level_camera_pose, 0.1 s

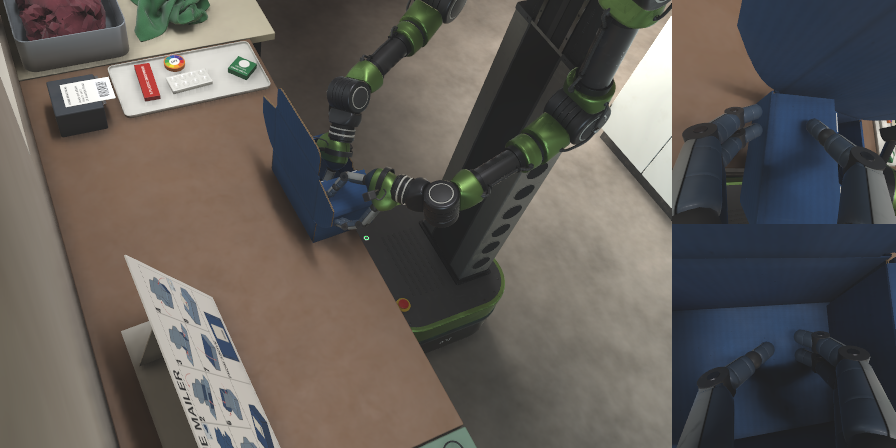R 94 1201 978, -46 89 -8, -44 -15 88, 21, tips 0 -19 145, 12 19 147, -12 19 146. L 158 1117 838, -74 67 2, -41 -47 78, 48, tips 0 34 146, 12 -32 147, -12 -31 147. Base. Camera 1223, 11 81 58, 99 -14 0
R524800495454589492456485588021t500500500i500500500m500500500 L540779460426567502459453578048t500500500i500500500m500500500 B500500500

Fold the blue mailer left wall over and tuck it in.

R524804495455589495456483588048t500473504 L539779459426567502459453578050t500502500
